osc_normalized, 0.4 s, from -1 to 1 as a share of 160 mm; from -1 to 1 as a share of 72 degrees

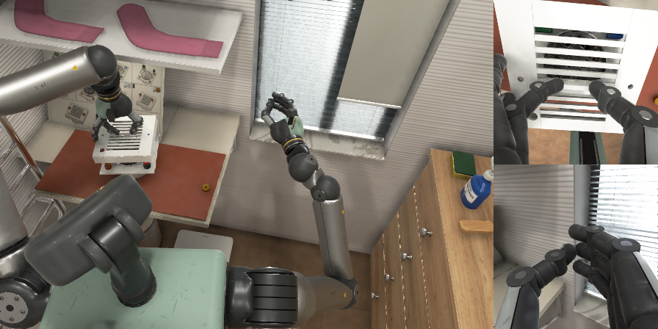R 635 -261 230, 95 30 10, 30 -95 7, 0, tips 0 -8 144, 23 2 146, 0 6 147, -23 2 146. L 560 170 173, 10 2 -99, 7 -100 -1, 27, tips 0 24 144, 23 -78 145, 0 -21 146, -23 -78 145. Base. Camera -184 -181 944, 63 -1 -77, 2 -100 2

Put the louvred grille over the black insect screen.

[0.000, 0.000, 0.000, 0.000, 0.000, 0.000, 1.00, 0.000, 0.000, 0.000, 0.000, 0.000, 0.000, 0.000, 0.000, 0.000, 0.000, 0.000, 0.000, 0.003, 0.003, -0.057, 0.000, 0.000, 0.000, 0.81, 0.000, 0.000, 0.000, 0.000, 0.000, 0.000, 0.000, 0.000, 0.000, 0.000, 0.000, 0.000, 0.000, 0.000, 0.000]
